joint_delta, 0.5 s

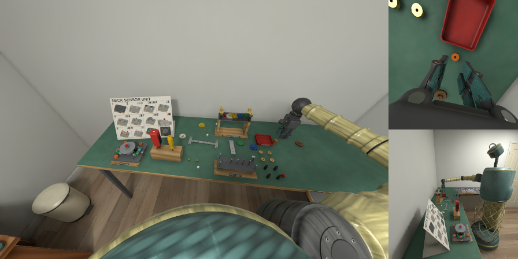R joints 114 107 62 97 -98 -87 112, 435 -849 77, -1 2 -100, 86 -50 -2, 33. Torso joints 673. Base. Head -24 44. Camera 125 -61 727, 66 -29 -70, -41 -91 -2

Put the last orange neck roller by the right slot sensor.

R494500478508485531526500 B500500500
